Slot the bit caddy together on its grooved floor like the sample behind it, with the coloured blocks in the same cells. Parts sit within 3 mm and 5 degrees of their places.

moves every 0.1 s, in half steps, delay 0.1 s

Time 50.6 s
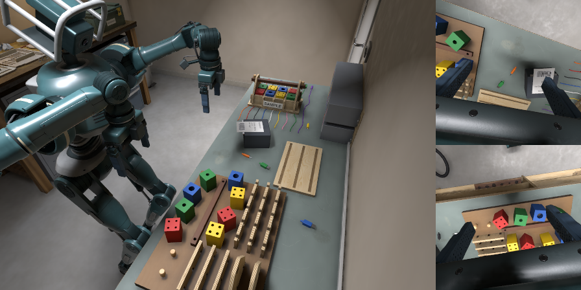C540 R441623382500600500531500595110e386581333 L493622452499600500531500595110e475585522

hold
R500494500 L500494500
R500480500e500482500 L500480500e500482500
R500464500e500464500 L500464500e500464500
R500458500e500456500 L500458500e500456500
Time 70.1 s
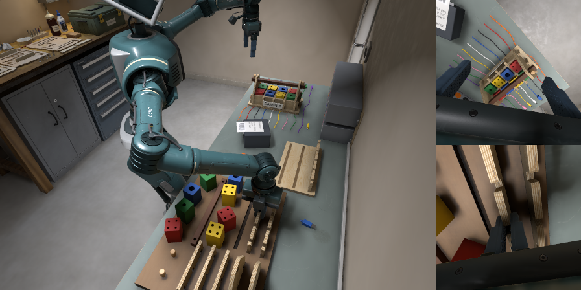C540 R529680375500600500593500463008e457602367 L533613544499600500484500599110e486576599

R508428512
R520418528
R532420547499498499500
R546438564499498496500
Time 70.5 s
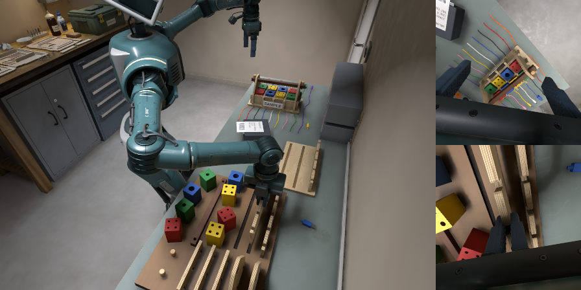C540 R531666378500600500593500463008e457601367 L533613544499600500484500599110e486576599

R555460577500498494500
R559482584500498494500e569474521 Le500498500
R562494587499498496500
R562504587497498494500
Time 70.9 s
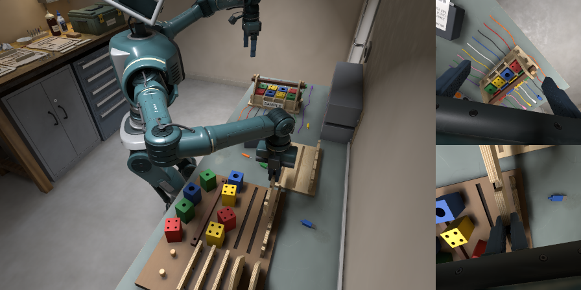C540 R542656394503600499593496464008e469597370 L533613544499600500484500599110e486575599

R559514587499498493500
R560518586500498494500
R560518586500498494500
R560520586499498493500
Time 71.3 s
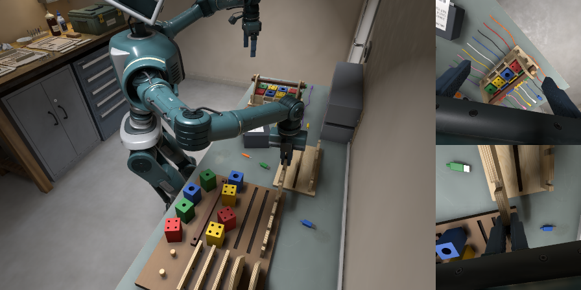C540 R556658412507600498594493466008e486593378 L533613544499600500484500599110e486575599

R560520586499498493500e566492559
R560520586500496494500
R559520584500496494500
R555526580500498494500
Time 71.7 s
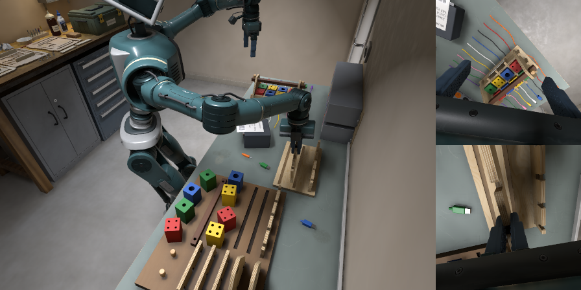C540 R569663431512599497594488468008e502592392 L533613544499600500484500599110e486575599

R552530571499498493500
R535532549
R517530525500500497500
R505518506
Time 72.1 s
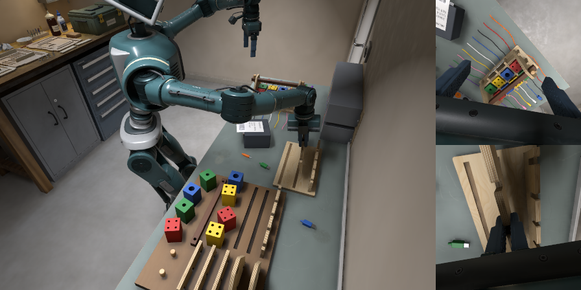C540 R580669446515599496594485469008e512595406 L533613545499600500484500599110e486575599

hold
hold
hold
B500500499
B501503490
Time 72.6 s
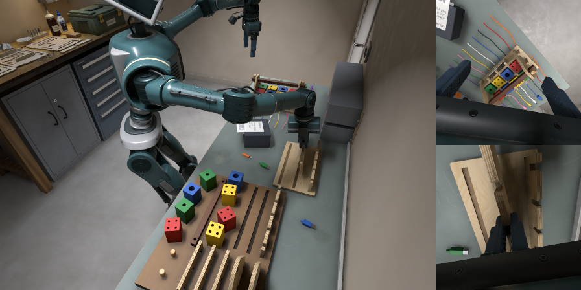C540 R581671447516599497594484469008e513597407 L533613544499600500484500599110e486575599

B502507476
B503510467
B502508472
B501504486
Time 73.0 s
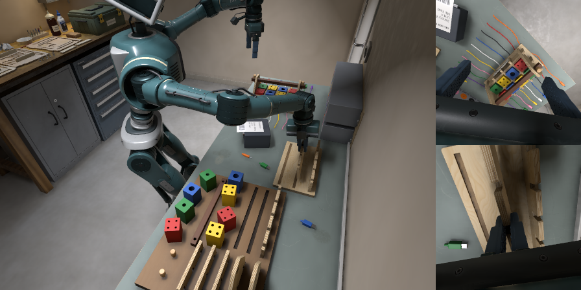C540 R578671440516599496592484463008e507597404 L536613540499600500490500599110e492575598

hold
hold
hold
hold
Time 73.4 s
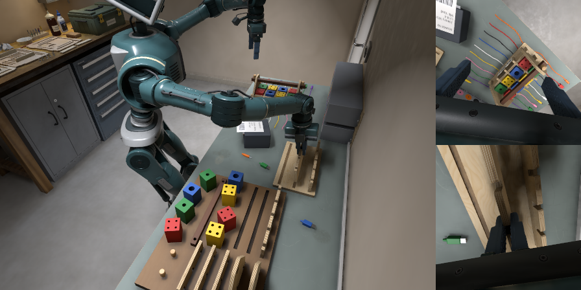C540 R576671437515599495591484461008e505597403 L537613539499600500492500600110e494575597

R500500500
R500508500
R499516501
R497512500
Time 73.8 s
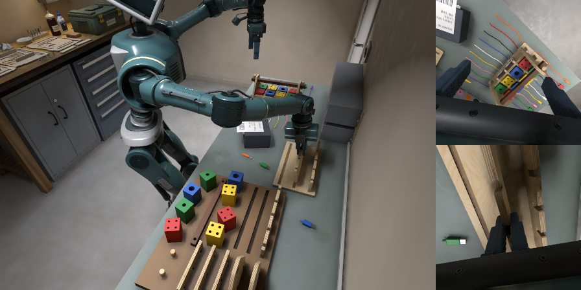C540 R576673437515599495591484461008e505597403 L537613539499600500492500600110e494575597

R500504500
hold
hold
R500510500
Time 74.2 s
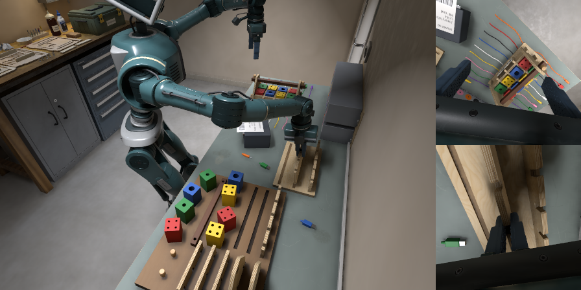C540 R576674437515599495591484461008e505598403 L537613539499600500492500600110e494575597

R500520500
R500522500
R500516500
R500512500
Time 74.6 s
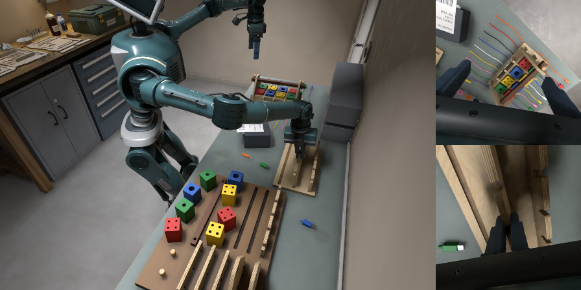C540 R576677437515599495591484461008e506599404 L537613539499600500492500600110e494575597

R500510500
R499506496
R498502491
R497502494499498501500
